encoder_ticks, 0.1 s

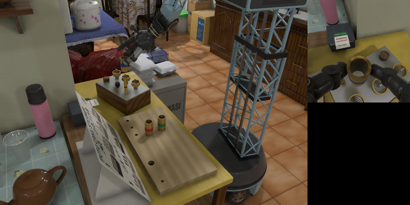R joints -47 71 -38 130 -1 -53 140, 679 52 1067, 74 -6 -67, -8 -100 0, 32, tips 0 -29 176, 30 96 176, 0 26 178, -30 97 176. Torso joints 850. Camera 828 1239 1595, -20 -81 -55, -97 24 -1
1510,2851,1620,3532,2040,1450,3642,32,0,-29,176,30,96,176,0,26,178,-30,97,176,850

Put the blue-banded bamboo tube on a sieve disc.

1577,2872,1607,3517,1998,1419,3649,17,0,-20,173,30,96,176,0,13,174,-30,97,176,850
